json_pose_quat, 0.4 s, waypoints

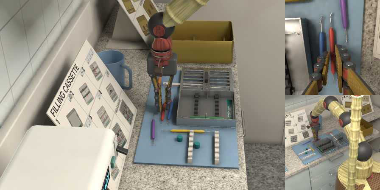R 726 -245 41, 0 0 -100, 97 -25 0, 12. Camera 934 1060 884, -9 -85 -52, -99 13 -4
{"arm": {"position": [0.726, -0.245, 0.041], "rotation": [0.003, -0.792, -0.611, 0.000], "gripper": 0.012}}

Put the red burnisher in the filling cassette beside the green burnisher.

{"arm": {"position": [0.727, -0.246, 0.028]}}
